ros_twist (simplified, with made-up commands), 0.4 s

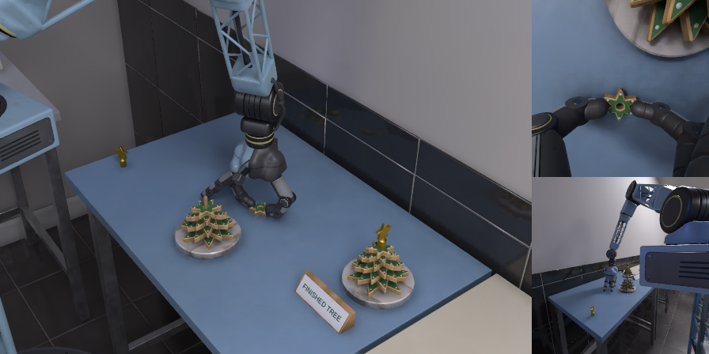R 515 -315 8, 0 0 -100, -16 99 0, 28, tips 0 -28 159, 30 125 157, 0 24 161, -30 121 160. Camera -445 -1141 971, 63 53 -57, 64 -77 -1

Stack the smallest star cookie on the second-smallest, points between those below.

twist: {linear: {x: 0.000, y: 0.000, z: 0.000}, angular: {x: 0.00, y: 0.00, z: 0.00}}
gripper: {position: 0.013}
thumb: {thumb_x: 0.000, thumb_y: 0.001, thumb_z: -0.005}
index: {index_x: 0.000, index_y: -0.024, index_z: 0.019}
middle: {middle_x: 0.000, middle_y: -0.005, middle_z: -0.006}
ring: {ring_x: 0.000, ring_y: -0.027, ring_z: 0.024}
